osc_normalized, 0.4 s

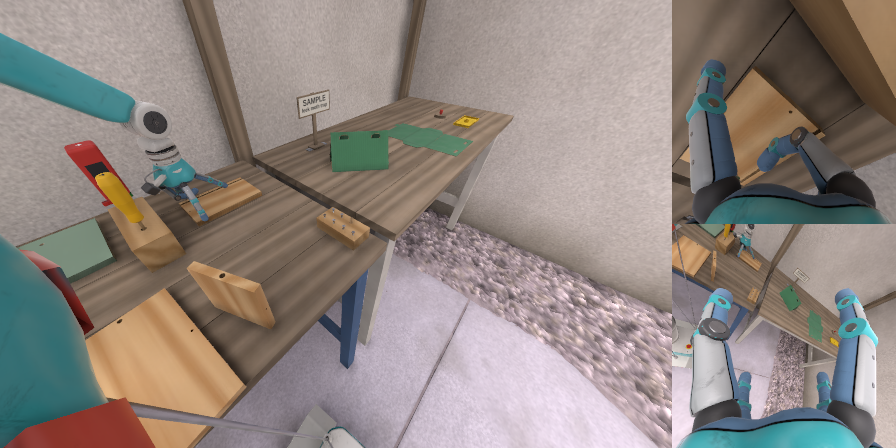R 397 -327 1435, 27 85 -46, 94 -34 -6, 126, tips 0 -73 123, 72 0 123, 0 72 123, -72 0 123. L 312 635 881, 0 0 -100, -99 13 0, 61, tips 0 -23 85, 78 0 121, 0 -98 107, -78 0 121. Base. Head 35 42. Camera 144 48 1243, 61 43 -67, 57 -82 0

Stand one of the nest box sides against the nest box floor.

[0.000, 0.000, 0.000, 0.000, 0.000, 0.000, -1.00, 0.000, 0.000, 0.000, 0.000, 0.000, 0.000, 0.000, 0.000, 0.000, 0.000, 0.000, 0.000, 0.004, 0.000, -0.036, 0.000, 0.000, 0.000, 0.02, 0.000, 0.000, 0.000, 0.000, 0.000, 0.000, 0.000, 0.000, 0.000, 0.000, 0.000, 0.000, 0.000, 0.000, 0.000, 0.000, 0.000]
